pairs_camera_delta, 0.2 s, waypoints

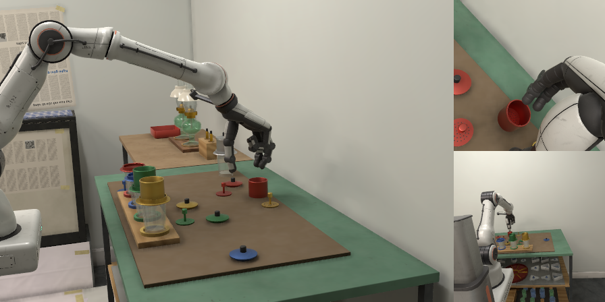R 58 37 1616, 1 98 20, 84 -12 54, 74, tips 21 19 177, 34 114 178, 9 114 178, -14 57 93, -30 56 84. Base. Camera 1270, -3 -98 -21

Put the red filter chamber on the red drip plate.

position x=+29 y=+14 z=+24 rotation rx=+0.6 ry=+1.6 rz=-0.4 grip=+1 thumb thumb_x=+0 thumb_y=-1 thumb_z=+0 index index_x=+0 index_y=+0 index_z=+0 ring ring_x=+0 ring_y=+0 ring_z=+0 little little_x=+0 little_y=+0 little_z=-1 | base forward=+0 left=+0 turn_left=+0.0
